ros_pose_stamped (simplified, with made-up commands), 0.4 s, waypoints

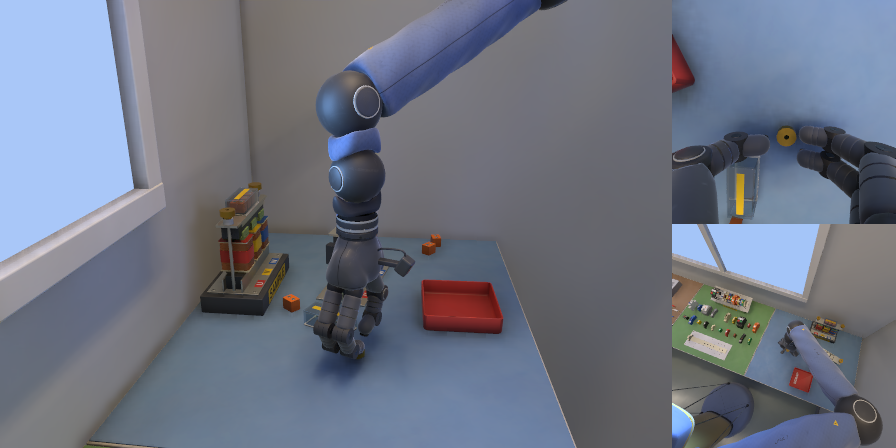R 687 -383 877, 0 0 -100, 31 95 0, 32, tips 0 -28 158, 15 26 160, -15 26 160. Base. Camera 562 317 1322, 20 -92 -34, -98 -21 -1
pose: {position: {x: 0.6867, y: -0.3832, z: 0.8767}, orientation: {x: 0.156, y: 0.988, z: 0.000, w: 0.001}}
gripper: {position: 0.0315}
thumb: {thumb_x: 0.0000, thumb_y: -0.0277, thumb_z: 0.1584}
index: {index_x: 0.0152, index_y: 0.0263, index_z: 0.1595}
middle: {middle_x: -0.0152, middle_y: 0.0265, middle_z: 0.1599}
base: {forward: 0.0000, left: 0.0000, turn_left: 0.000}

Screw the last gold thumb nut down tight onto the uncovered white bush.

pose: {position: {x: 0.6868, y: -0.3815, z: 0.8528}, orientation: {x: 0.156, y: 0.988, z: 0.000, w: 0.001}}
thumb: {thumb_x: 0.0000, thumb_y: -0.0276, thumb_z: 0.1584}
index: {index_x: 0.0152, index_y: 0.0268, index_z: 0.1594}
middle: {middle_x: -0.0152, middle_y: 0.0263, middle_z: 0.1600}
base: {forward: 0.0000, left: -0.0001, turn_left: 0.000}
